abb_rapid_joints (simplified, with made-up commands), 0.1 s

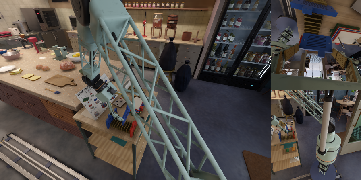R joints -21 46 104 152 -64 -12, 660 86 1025, -28 -56 -78, 82 -57 11, 150. Torso joints 222. Base. Head -16 37. Camera 63 185 1666, 77 -23 -60, -28 -96 0
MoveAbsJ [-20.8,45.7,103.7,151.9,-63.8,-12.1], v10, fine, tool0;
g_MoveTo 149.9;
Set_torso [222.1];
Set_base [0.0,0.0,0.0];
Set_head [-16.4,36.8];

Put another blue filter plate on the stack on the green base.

MoveAbsJ [-20.1,41.6,109.7,145.3,-54.1,-7.7], v300, fine, tool0;
g_MoveTo 141.4;
Set_base [0.0,0.1,0.0];
Set_head [-16.3,36.9];
